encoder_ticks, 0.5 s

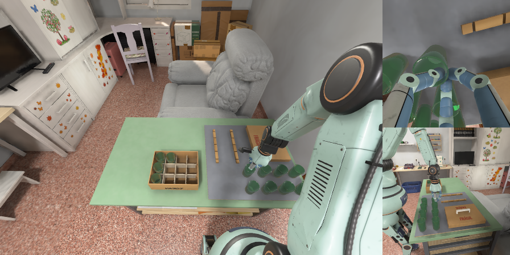R joints 13 33 126 4 18 26, 379 -85 878, 0 0 -100, 74 -67 0, 3, tips 0 -11 147, 8 4 147, -7 4 148. Torso joints 320. Base. Camera 45 214 1567, 64 4 -77, 6 -100 0
2191,2418,3478,2089,2251,2346,3,0,-11,147,8,4,147,-7,4,148,320,0,0,2048

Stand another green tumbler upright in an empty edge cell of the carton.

2191,2376,3483,2083,2289,2352,27,0,15,129,-21,-13,123,22,-13,120,320,0,0,2048
